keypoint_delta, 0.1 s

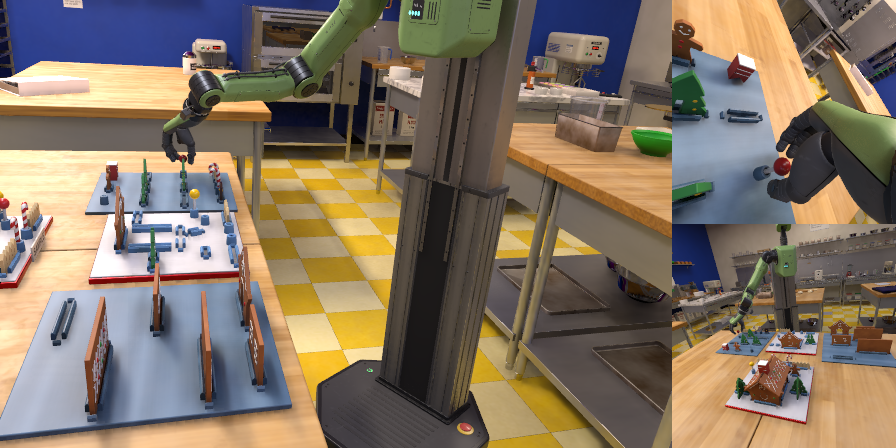R -374 408 1443, 10 98 18, -88 1 47, 36, tips 15 21 124, 24 72 125, 6 73 125, -10 40 66. Base. Camera 471, 3 36 93, 100 -8 0

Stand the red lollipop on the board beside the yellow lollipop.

R500500500495499503506499497t500506500i500496500m500495500r500500499 B500500500
